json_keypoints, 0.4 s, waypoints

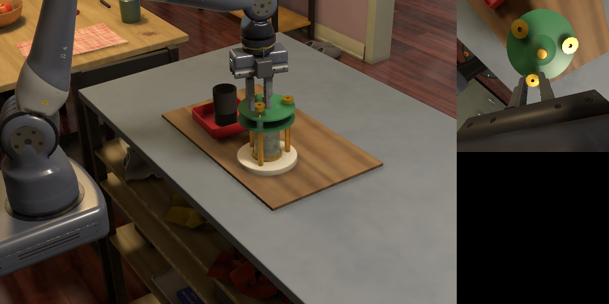R 496 -163 178, 0 0 -100, 95 -31 0, 23. Base. Camera -214 -1224 842, 44 73 -52, 85 -53 -4
{"arm": {"points": [496.7, -163.1, 297.8, 475.7, -156.5, 177.9, 516.7, -170.0, 177.7]}, "base": [0.0, 0.0, 0.000]}

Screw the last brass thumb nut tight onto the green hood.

{"arm": {"points": [497.1, -163.2, 287.7, 486.9, -160.1, 167.8, 506.1, -166.5, 167.7]}, "base": [-0.1, 0.0, 0.000]}
